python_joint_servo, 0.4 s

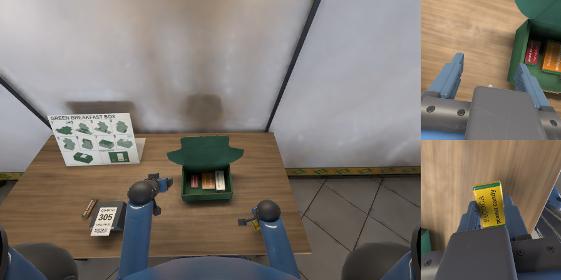R joints -7 -27 124 -8 -95 75, 279 -221 66, 6 -13 -99, -93 -37 0, 37. L joints -2 -19 134 -2 -82 5, 421 215 180, 54 3 -84, 7 -100 1, 78. Torso joints 761. Base. Camera 105 0 880, 62 0 -79, 0 -100 0
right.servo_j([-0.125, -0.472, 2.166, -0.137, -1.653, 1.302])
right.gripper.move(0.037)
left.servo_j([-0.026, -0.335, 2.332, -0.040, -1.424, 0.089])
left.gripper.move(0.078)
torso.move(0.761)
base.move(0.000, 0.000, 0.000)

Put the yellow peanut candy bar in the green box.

right.servo_j([-0.329, -0.323, 2.218, -0.137, -1.785, 1.161])
right.gripper.move(0.000)
left.servo_j([-0.025, -0.335, 2.332, -0.039, -1.424, 0.088])
